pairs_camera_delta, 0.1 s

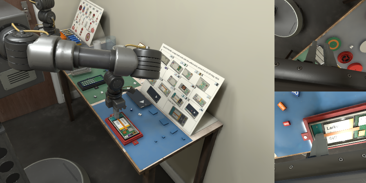R -101 118 1123, 0 80 59, 54 50 -68, 0. L -513 -259 1431, 0 80 60, 37 -56 74, 18. Base. Camera 797, 0 -80 -60

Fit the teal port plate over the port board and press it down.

R: position x=-1 y=+1 z=+2 rotation rx=+0.0 ry=-0.2 rz=+0.2 grip=+1 | L: position x=+2 y=+0 z=+0 rotation rx=+0.0 ry=-0.1 rz=+0.1 | base forward=+0 left=+0 turn_left=+0.0
